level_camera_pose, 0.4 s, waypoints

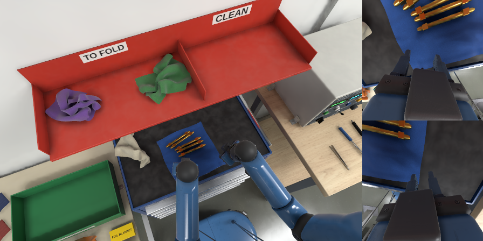R 176 937 293, -14 96 26, 69 -9 72, 30. L -9 938 229, -6 96 27, 99 8 -6, 60. Base. Camera 991, -2 90 44, 100 2 0
R544734323486596526569491572030 L498734307494596527599508494060 B500500500

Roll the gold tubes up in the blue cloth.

R550733329488598517532488594030 L499735318500599517589508455060
